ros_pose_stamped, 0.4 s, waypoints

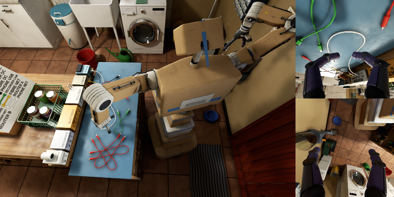R 226 -439 266, 0 0 -100, 0 100 0, 126, tips 0 -74 146, 0 74 147. L -9 567 69, 38 9 -92, -30 95 -3, 29, tips 0 26 130, 0 -19 131. Base. Camera -453 344 1077, 47 -9 -88, -24 -97 -3
right_pose: {position: {x: 0.2264, y: -0.4386, z: 0.2655}, orientation: {x: 0.000, y: 1.000, z: 0.001, w: 0.000}}
right_gripper: {position: 0.1261}
right_thumb: {thumb_x: 0.0000, thumb_y: -0.0744, thumb_z: 0.1461}
right_index: {index_x: 0.0000, index_y: 0.0736, index_z: 0.1467}
left_pose: {position: {x: -0.0088, y: 0.5665, z: 0.0689}, orientation: {x: -0.149, y: 0.969, z: 0.017, w: 0.198}}
left_gripper: {position: 0.0292}
left_thumb: {thumb_x: 0.0000, thumb_y: 0.0263, thumb_z: 0.1302}
left_index: {index_x: 0.0000, index_y: -0.0195, index_z: 0.1307}
base: {forward: 0.0000, left: 0.0000, turn_left: 0.000}

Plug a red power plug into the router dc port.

right_pose: {position: {x: 0.2268, y: -0.4390, z: 0.2654}, orientation: {x: 0.000, y: 1.000, z: 0.001, w: 0.000}}
left_pose: {position: {x: -0.0474, y: 0.5477, z: 0.0684}, orientation: {x: 0.037, y: 0.993, z: 0.007, w: 0.109}}
left_gripper: {position: 0.0196}
left_thumb: {thumb_x: 0.0000, thumb_y: 0.0195, thumb_z: 0.1301}
left_index: {index_x: 0.0000, index_y: -0.0181, index_z: 0.1305}
